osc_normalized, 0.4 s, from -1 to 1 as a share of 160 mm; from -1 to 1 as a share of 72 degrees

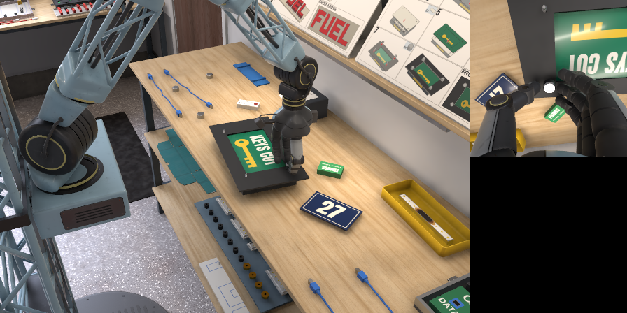R 633 -46 81, 0 0 -100, 21 98 0, 31, tips 0 -28 176, 30 26 178, 0 26 178, -30 26 178. Camera 98 -1019 869, 29 77 -57, 93 -37 -2

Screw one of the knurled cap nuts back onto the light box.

[0.006, -0.003, 0.001, -0.001, 0.003, 0.584, 0.59, 0.000, 0.000, 0.000, 0.000, 0.000, 0.000, 0.000, 0.000, 0.000, 0.000, 0.000, 0.000]
